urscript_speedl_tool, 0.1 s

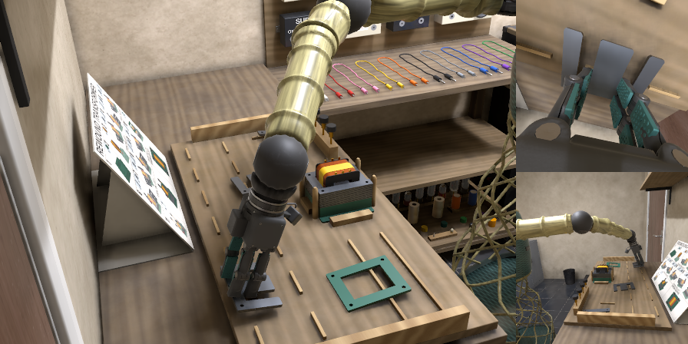R -65 661 764, -34 94 -9, 30 1 -95, 39. Camera 728, -3 51 86, 100 5 0

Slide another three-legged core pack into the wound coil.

speedl(in_tool([0.025, -0.119, -0.184, 0.24, 0.14, 0.72]), a=5)
rq_move(188)
